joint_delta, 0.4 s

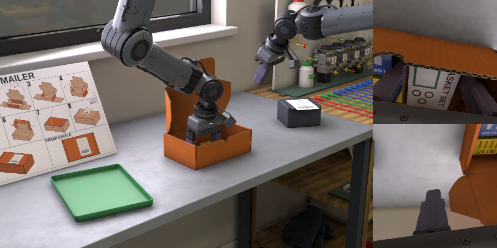R joints -24 33 -25 122 -4 -58 24, 335 -184 206, 48 12 -87, -35 94 -7, 0. L joints 14 18 -71 77 -26 -61 107, 280 45 20, 12 3 -99, -22 97 0, 84. Torso joints 764. Base. Camera -1128 787 659, 85 -42 -32, -44 -90 -1

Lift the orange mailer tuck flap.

R500500499500501500499501 L494508515528480481509500 B500500500
